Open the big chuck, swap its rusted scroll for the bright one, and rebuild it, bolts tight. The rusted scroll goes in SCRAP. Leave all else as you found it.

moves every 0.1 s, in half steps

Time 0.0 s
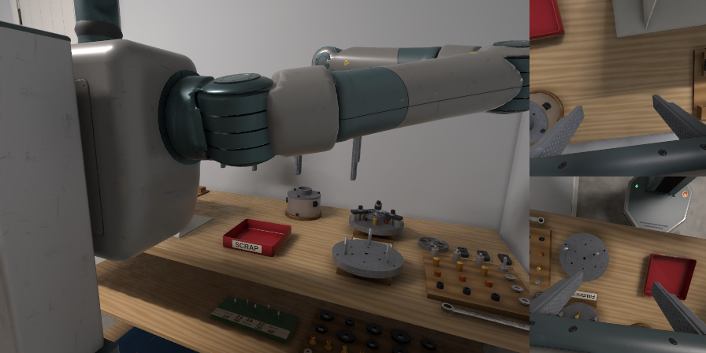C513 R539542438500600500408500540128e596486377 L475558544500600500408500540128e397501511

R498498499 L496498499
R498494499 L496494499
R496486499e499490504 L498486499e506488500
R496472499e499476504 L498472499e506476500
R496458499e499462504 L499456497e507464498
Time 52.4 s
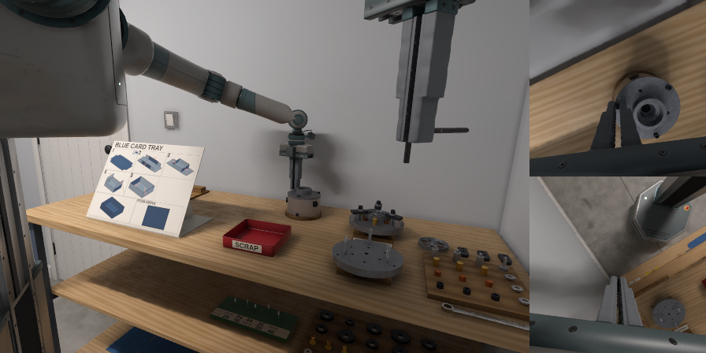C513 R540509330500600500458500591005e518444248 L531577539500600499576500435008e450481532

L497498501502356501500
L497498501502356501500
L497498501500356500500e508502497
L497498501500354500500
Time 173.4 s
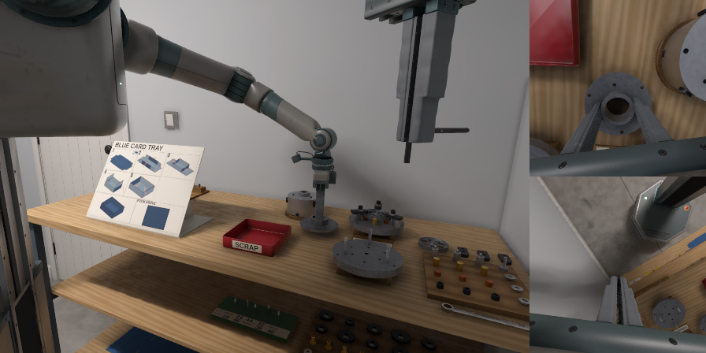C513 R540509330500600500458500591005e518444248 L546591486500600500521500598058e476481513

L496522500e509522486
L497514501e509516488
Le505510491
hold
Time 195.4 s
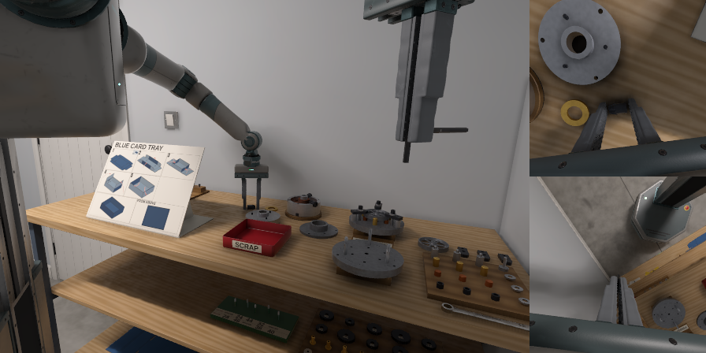C513 R540508330500600499458500591005e518444248 L488597539500600500400500496040e422476542

hold
L499486497
L499468497
L501446498501504498500
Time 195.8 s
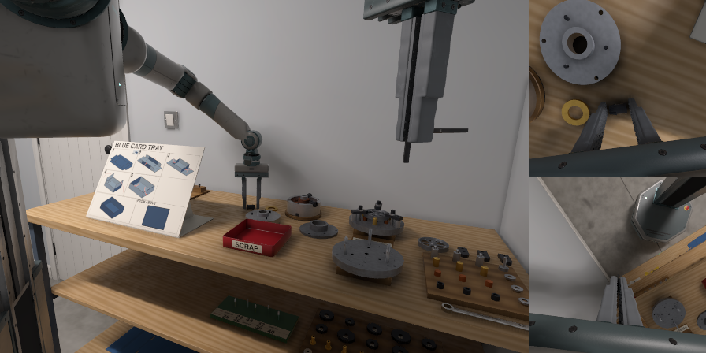C513 R540509330500600499458500591005e518444248 L488596538499600500400499496040e421475542

L505430498501514498500e489464506
L518416492500528500500
L541402482500542500500
L571400471500550500495
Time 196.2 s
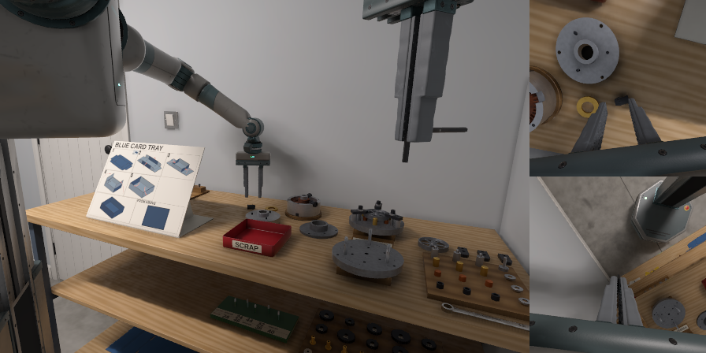C513 R540508330500600499458500591005e518445248 L490585538500600500400500506040e419469543

L599406459500556500500
L622422450499560502500
L635440444499562502500e624484466
L640460442500562500500e639490455
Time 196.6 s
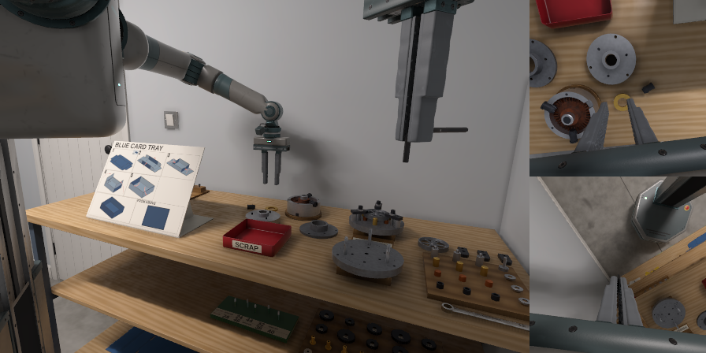C513 R540508330500600499458500591005e518445248 L510569530500600500409500542035e434465540

L644476442500562500500
L640492442501558498500
L630510445501556498500
L607528455501548498500
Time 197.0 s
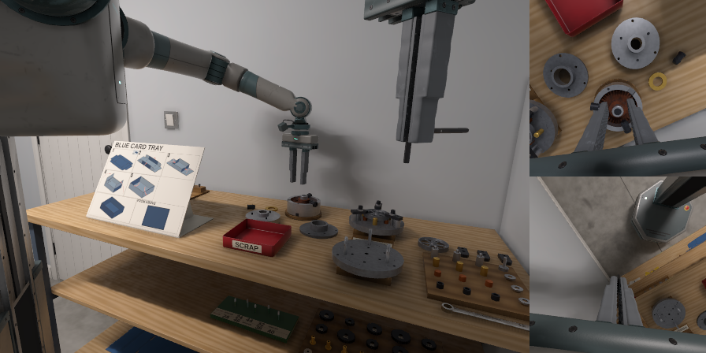C513 R540509330500600499458500591005e518444248 L535566521499600500430500571035e456466531

L577544467501540498500
L545552483501530498500
L520550493501518498500
L504538500
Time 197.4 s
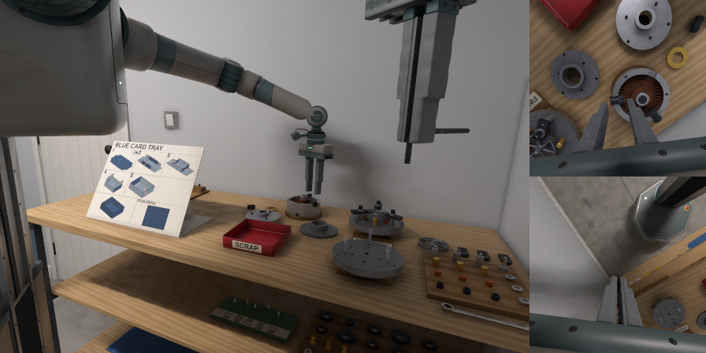C513 R540509330500600500458500591005e518444248 L545575516499600500445500584035e467473523

L498520499
L496508500
hold
hold
hold
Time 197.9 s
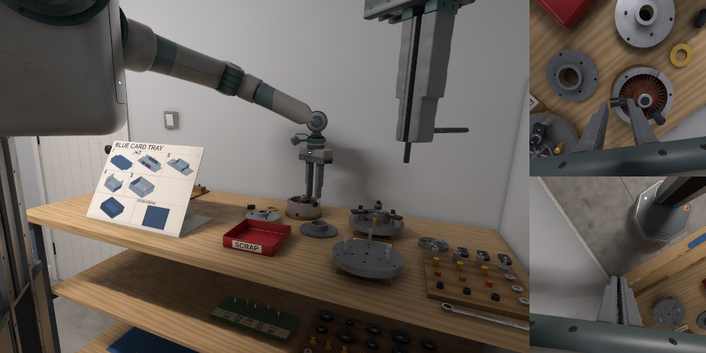C513 R540509330500600500458500591005e518444248 L545577516500600500446500584035e467475522

hold
hold
L497498503
Le508494495
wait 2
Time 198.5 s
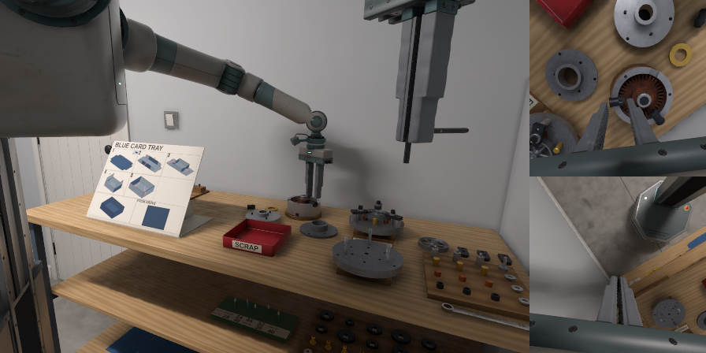C513 R540509330500600500458500591005e518444248 L545577516500600500446500584035e468474522

L496498499
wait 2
L498506499
L498514499
L498528499
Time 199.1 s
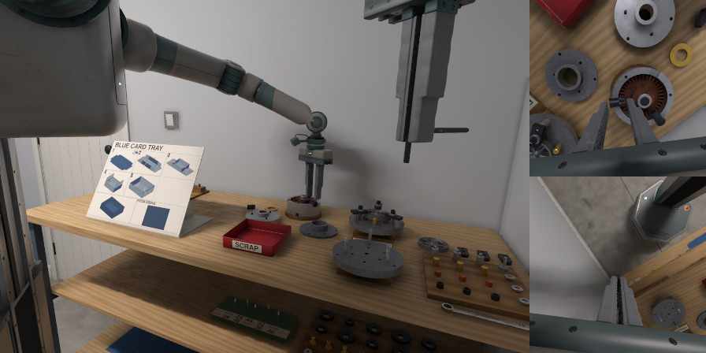C513 R540509330500600500458500591005e518444248 L545578516500600500446500584035e468474522

L498536499
L498534499
L498524499
L496514499
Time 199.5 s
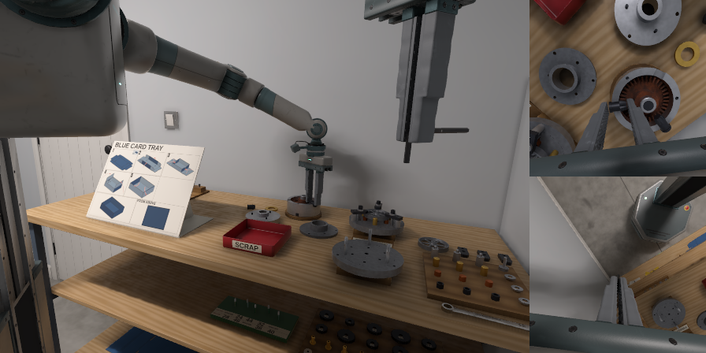C513 R540509330500600500458500591005e518444248 L546584516500600500446500584035e469478520

hold
L497500501
hold
L497498501500500500465
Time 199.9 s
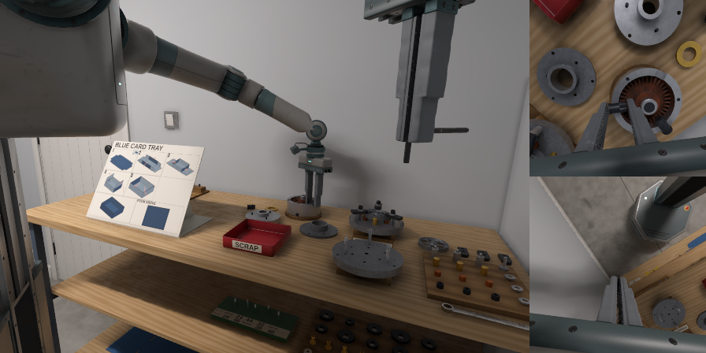C513 R540509330500600500458500591005e518444248 L545585516500600500446500584035e469479520

hold
hold
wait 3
L498492499
L498486499
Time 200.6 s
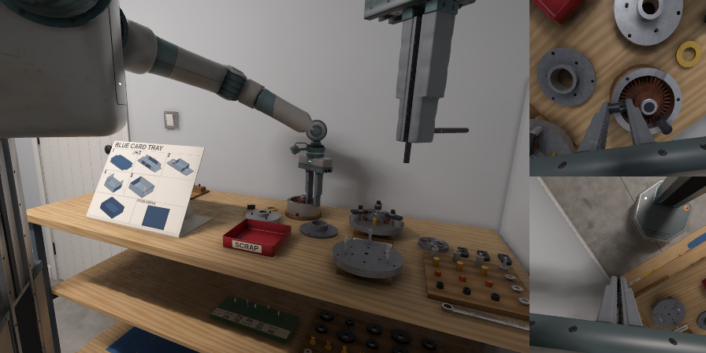C513 R540509330500600500458500591005e518444248 L545585516500600500446500584030e469478520

L497478501
L496474500
L494466498500504500500
L488458493500506500500
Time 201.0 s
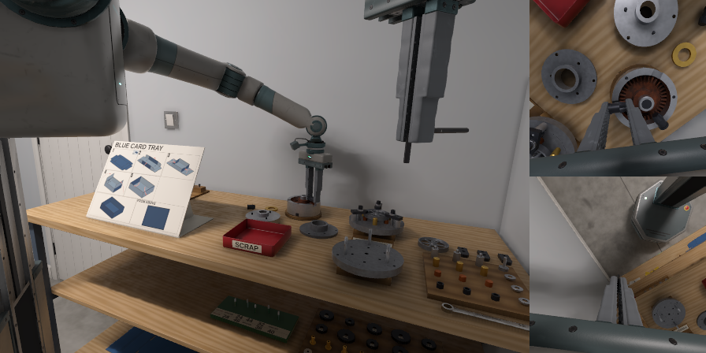C513 R540509330500600500458500591005e518444248 L545580516500600500447500585030e468476521

L471452480500512500500
L446456467498514499500
L418488445498520499500e457476535
L400526436500524500500
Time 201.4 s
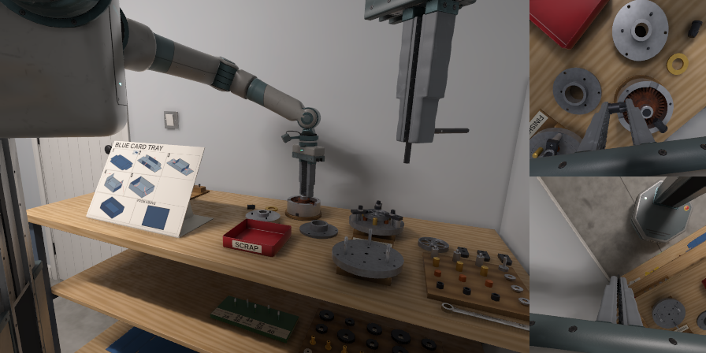C513 R540509330500600500458500591005e518444248 L536575510501600500455500589030e462471527

L409564442499524502500
L434580455499522502500
L461580474497518501500
L478572485498514499500
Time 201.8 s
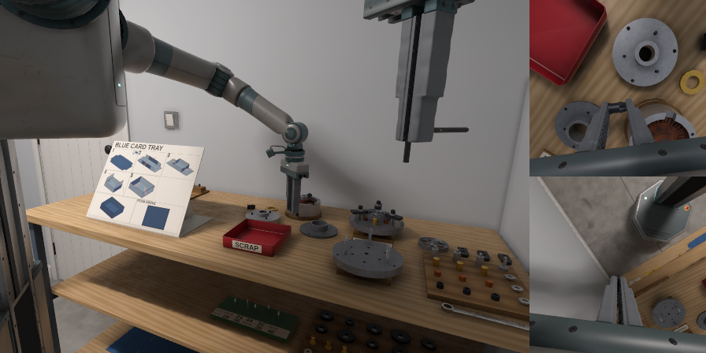C513 R540508330500600500458500591005e518445248 L525588503500600500467500594030e457475529

L490554494498510499500
L494540498500506500500e514522486
L496528499
L496522499
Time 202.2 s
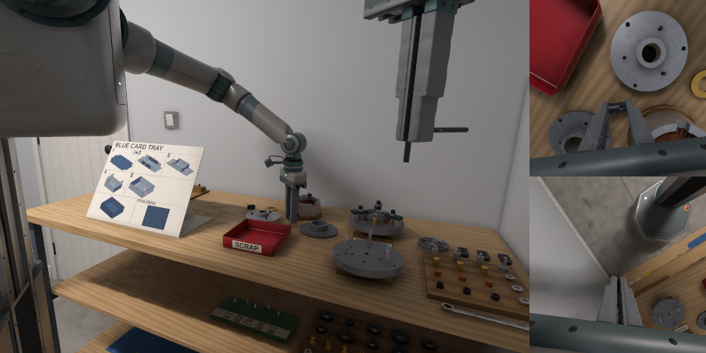C513 R540508330500600500458500591005e518444248 L525596502500600500470500595030e458480527

hold
L500504500
hold
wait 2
L497498501501500498510
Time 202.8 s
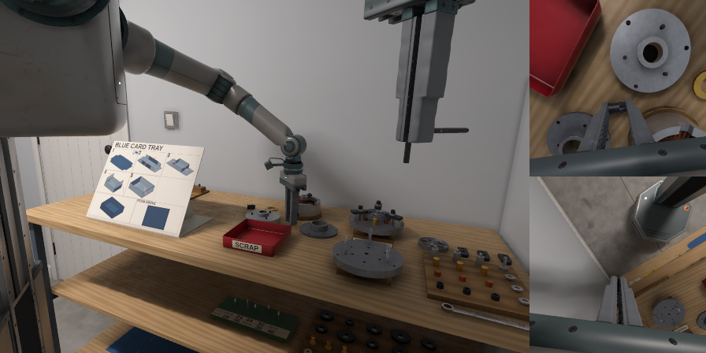C513 R540509330500600500458500591005e518444248 L525597502500600500470500595030e459481527

hold
hold
L498498499500500500500
L498488499
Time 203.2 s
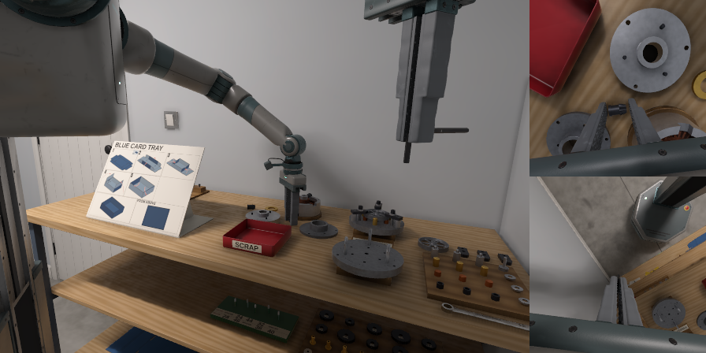C513 R540509330500600500458500591005e518444248 L525597502500600500470500595040e459481527

L498468499
L498448499
L498432499
L499416504500506500500
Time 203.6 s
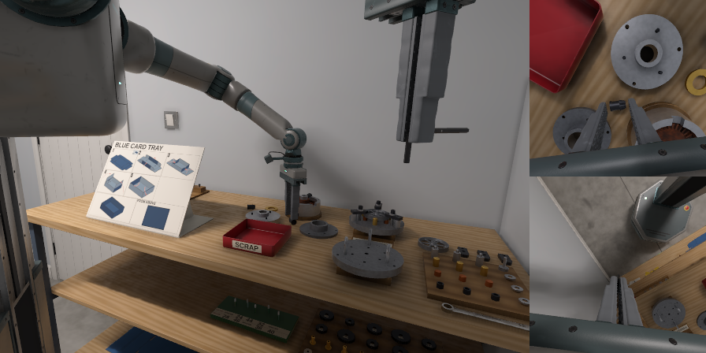C513 R540509330500600500458500591005e518444248 L525590502500600500470500595040e457477529

L503392510500516500500e487436517
L515388534500532500495
L534398569499548502500
L551424601499560502500
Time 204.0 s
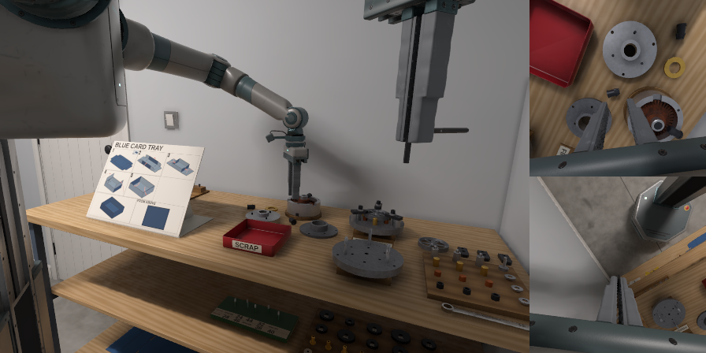C513 R540509330500600500458500591005e518445248 L527573507500600500485500599035e455467532

L564452625499568502500
L566482630500568500500
L564504625501564498500
L552524604501556498500e556540459
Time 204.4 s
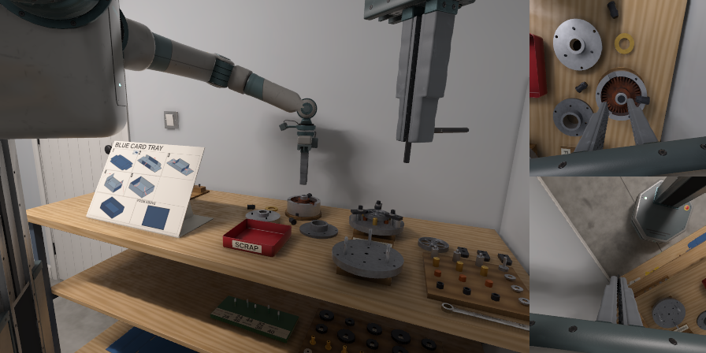C513 R540509330500600499458500591005e518445248 L539567528499600499523501597035e459468529

L538538574503546499500
L521548546503534499500
L509548523503522499500
L503538510
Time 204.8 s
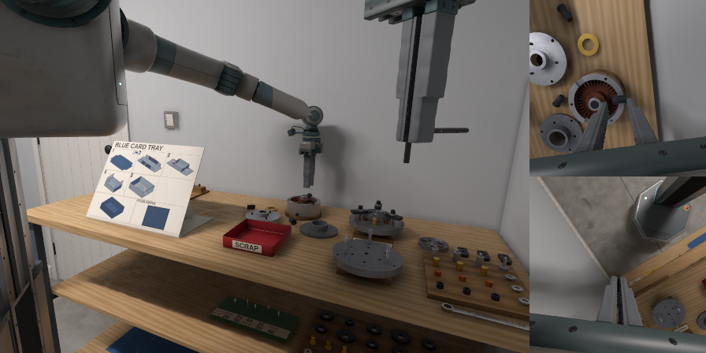C513 R540509330500600500458500591005e518444248 L544573538499600499544501590035e466475523

L499522502
hold
hold
hold
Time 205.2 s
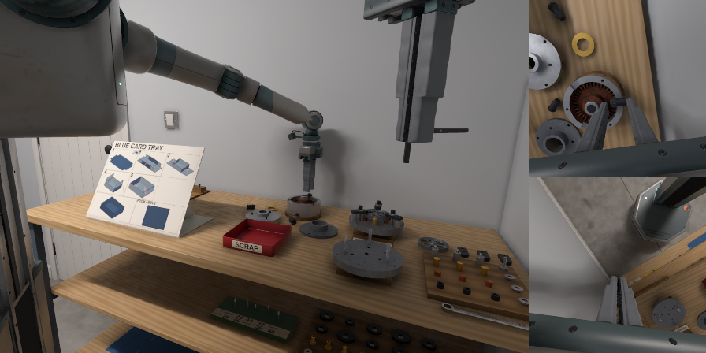C513 R540509330500600500458500591005e518444248 L544577539500600500546501589035e467477522

hold
L498506499
L498514499
L498528499
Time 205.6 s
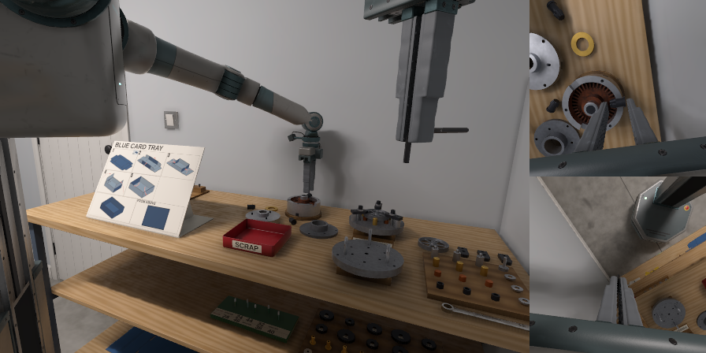C513 R540509330500600500458500591005e518444248 L544579539500600500546501589035e467478522

L498536499
L497534501
L498526499
L498512499
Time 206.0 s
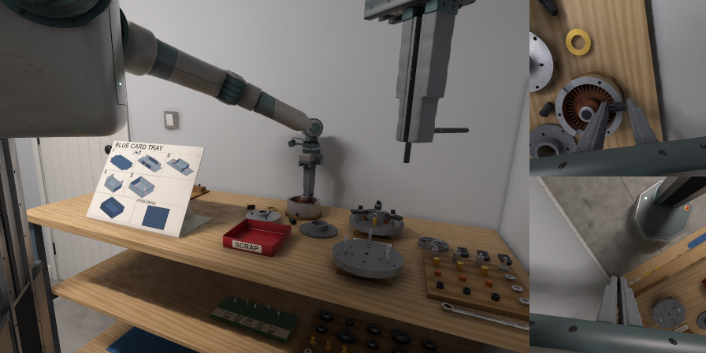C513 R540509330500600500458500591005e518444248 L545585539500600500546501589035e468482520

hold
hold
hold
L496498499501500498465
hold
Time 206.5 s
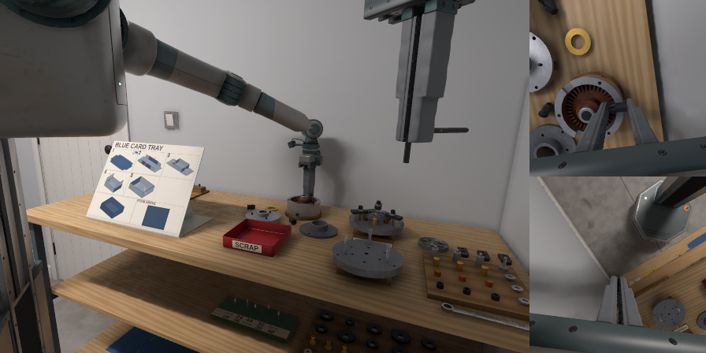C513 R540509330500600500458500591005e518444248 L544585539500600500546500589035e468483520

hold
L498496499500500500500
hold
hold
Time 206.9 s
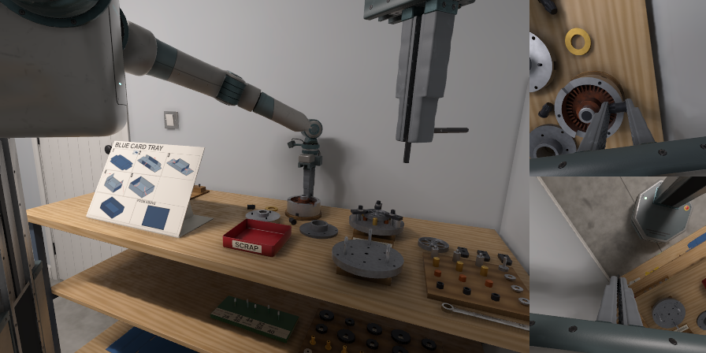C513 R540509330500600500458500591005e518444248 L544585539500600500546500589030e468483520

hold
hold
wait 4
L496492499
L496486499
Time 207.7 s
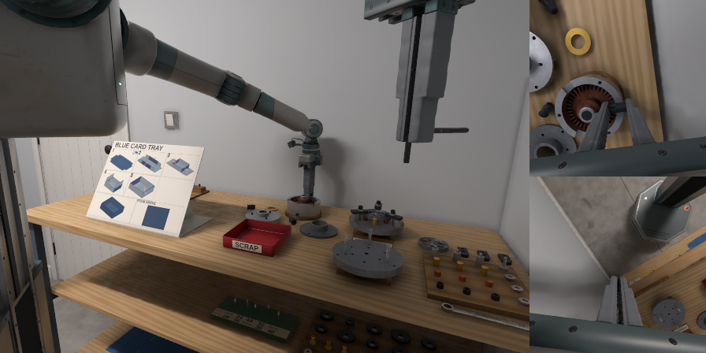C513 R540509330500600500458500591005e518444248 L545585539500600500546500589030e468483520

L496478499
L496474499
L494466500
L484458502e492468514
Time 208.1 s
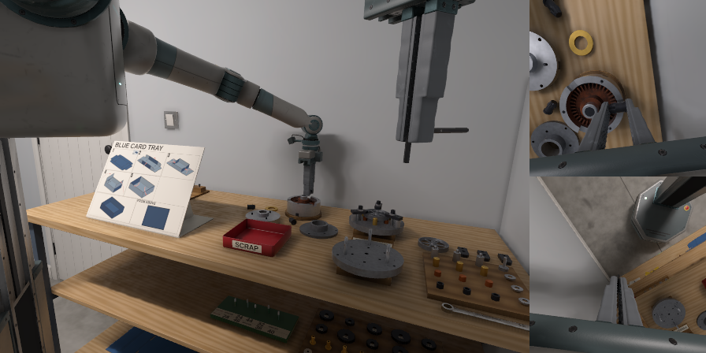C513 R540509330500600500458500591005e518444248 L544580538500600500546500589030e467480522

L462452511e466460532
L435452518
L399462530
L372476539
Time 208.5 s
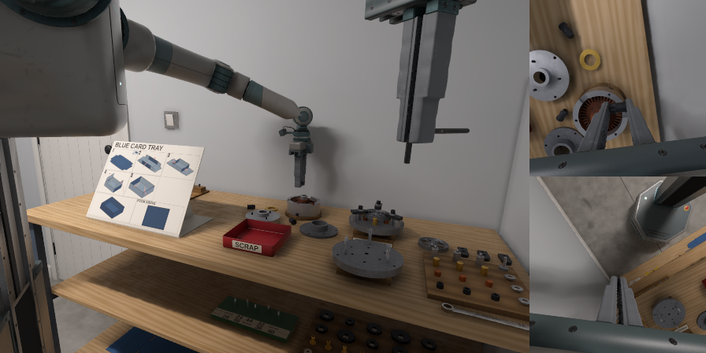C513 R540509330500600500458500591005e518444248 L533573542500600501546499589030e457472530

L351498544
L346514544e370488553
L349536541e382496540
L361552539
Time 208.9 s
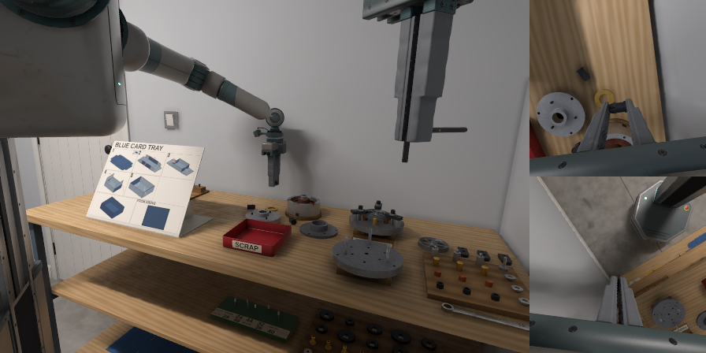C513 R539508330500600500458500591005e518444248 L508577550501600500546500589030e434470540

L385566531
L414572523
L446570512
L470562506
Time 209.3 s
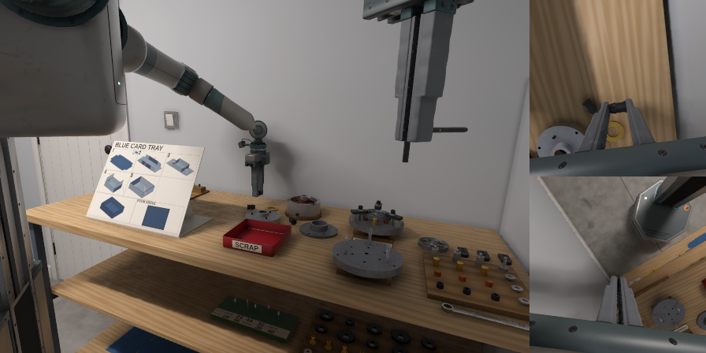C513 R540508330500600499458500591005e518444248 L494589554500600499546500589030e423474542

L487548501
L496538500
L496526499
L498518499
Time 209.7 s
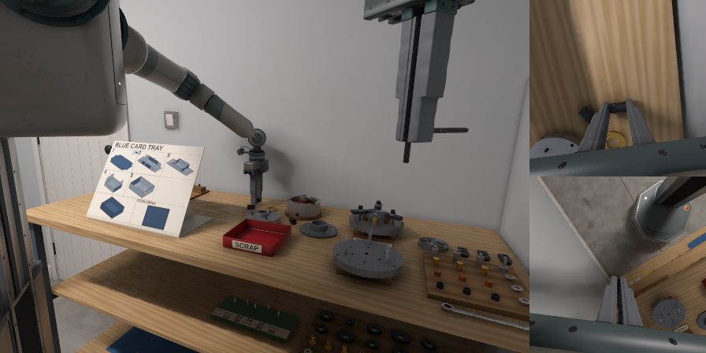C513 R540509330500600499458500591005e518444248 L493596554500600500546500589030e424478541

L498510499
hold
hold
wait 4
L499498497
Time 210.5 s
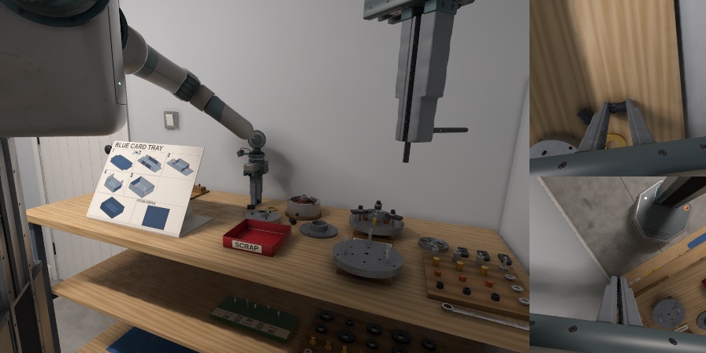C513 R540508330500600499458500591005e518444248 L493597554500600500546500589030e425479541

hold
hold
L499498497500500500510
hold
hold
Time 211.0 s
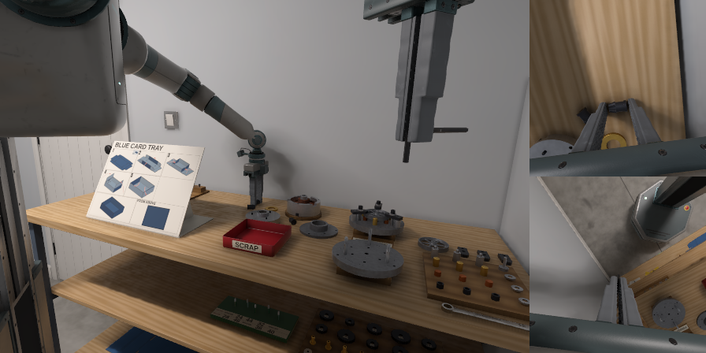C513 R540508330500600499458500591005e518444248 L493597554500600500546500589040e425479541

hold
L498486499
L498468499e499480504
L501444498500504500500
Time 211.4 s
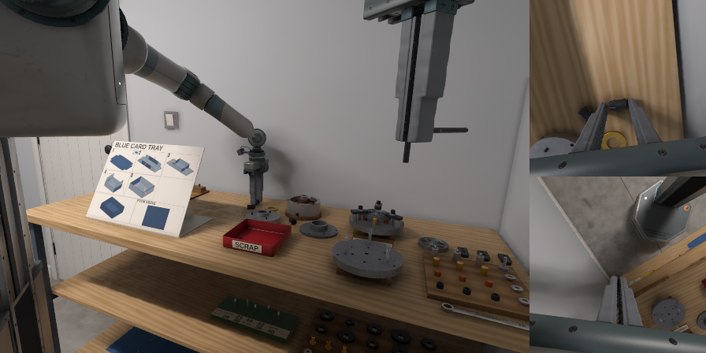C513 R540508330500600499458500591005e518444248 L493594554500600500546500589040e424478541

L503428497500510500500
L518410487500516500500
L542394475500524500500
L570390456500530500518
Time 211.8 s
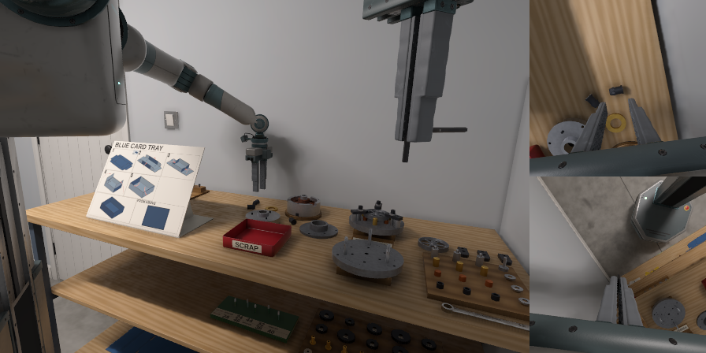C513 R539508330500600499458500591005e518444248 L497579551500600500555500583041e422471543

L598400439500534500500e573464487
L620422426500536500500e605474476
L634442418500536500500e625480464
L637466417500536500500
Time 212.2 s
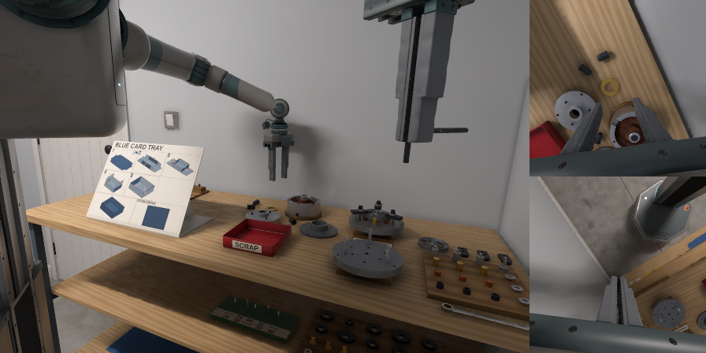C513 R540508330500600499458500591005e518445248 L518566539500600500571500570058e436466540

L634488418500534500500
L613514430500530500500
L585536447500526500500
L551548466501518498500
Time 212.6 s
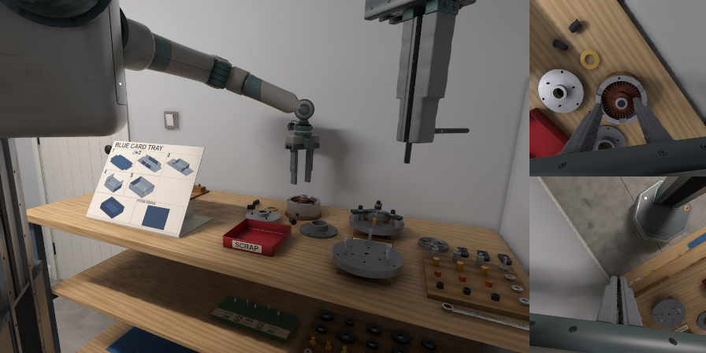C513 R540509330500600500458500591005e518444248 L536569528499600500583501556058e456468531

L524552483
L507540494501504498500
L500522500501502498500
hold
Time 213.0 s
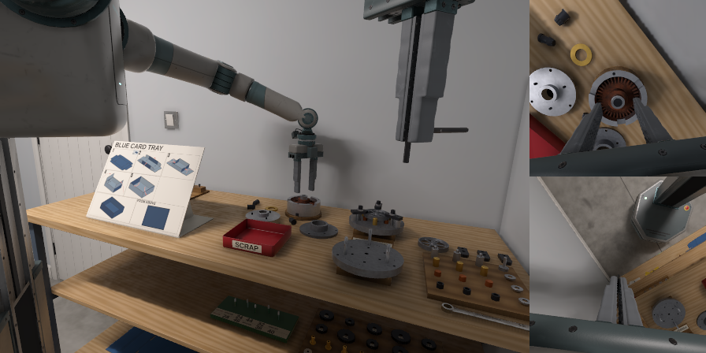C513 R540508330500600500458500591005e518444248 L539575527500600500584500554058e460473528

hold
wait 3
L496498500
hold
hold
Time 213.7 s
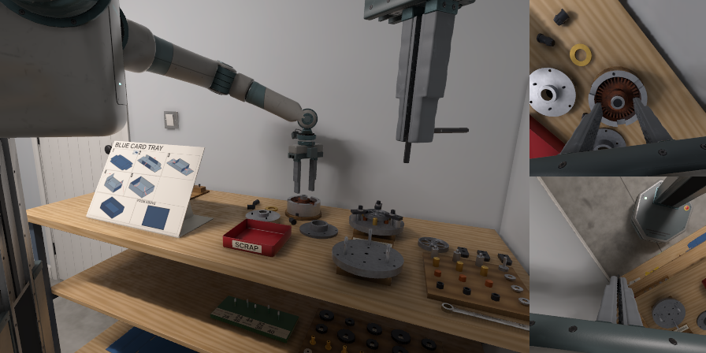C513 R540509330500600500458500591005e518444248 L539576527500600500584500554058e460474528

L497498501
hold
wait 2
L496516499e512508492
L496532499
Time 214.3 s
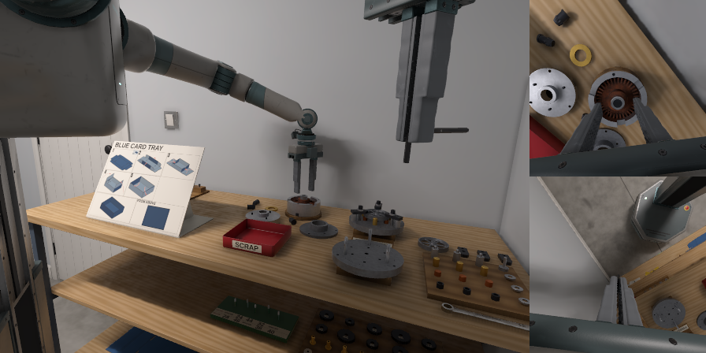C513 R540509330500600500458500591005e518444248 L539576527500600500584500554058e460474528

L496546499
L497546501
L498538499
L497526501
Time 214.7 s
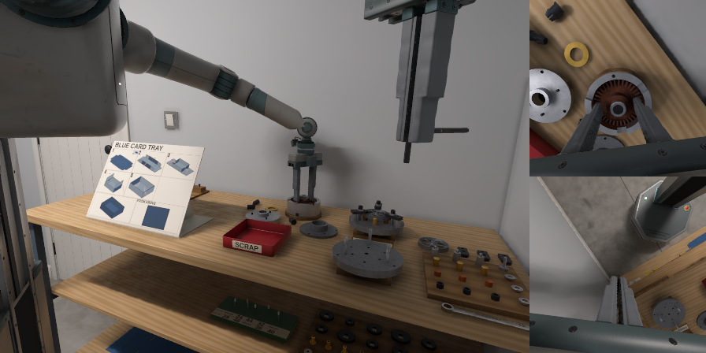C513 R540509330500600500458500591005e518444248 L538583527500600500584500554058e462478526

L498512499
hold
hold
hold
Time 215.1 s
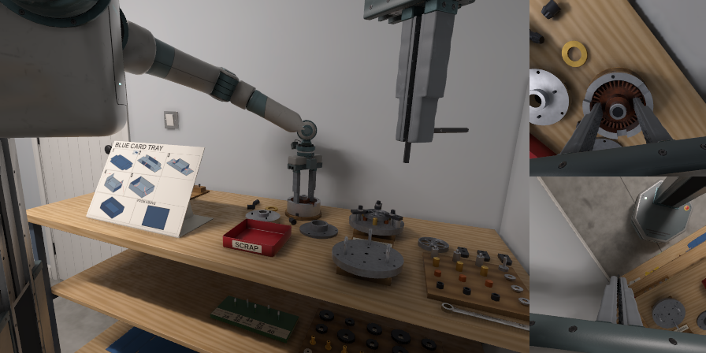C513 R540509330500600500458500591005e518444248 L538586527500600500584500554058e462479525

L498500499500500500460
L498500499500500500460
L498498499500500500460
L498498499500500500490
L498498499500500500490
L498498499500500500490
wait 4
L496492499
L498484499
